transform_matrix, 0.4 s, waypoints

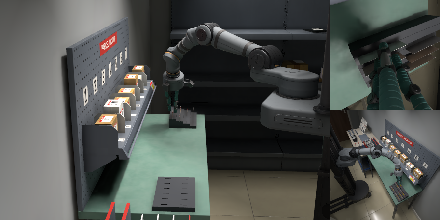R 700 -312 86, 13 -32 -94, 76 -58 30, 22. Camera -175 1602 706, 42 -86 -29, -90 -43 -1
matrix: 0.638 0.758 0.134 0.700 0.753 -0.578 -0.315 -0.312 -0.162 0.302 -0.940 0.086; gripper: 0.022

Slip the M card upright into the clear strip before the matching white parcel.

matrix: 0.638 0.758 0.135 0.701 0.753 -0.578 -0.315 -0.312 -0.161 0.303 -0.939 0.080
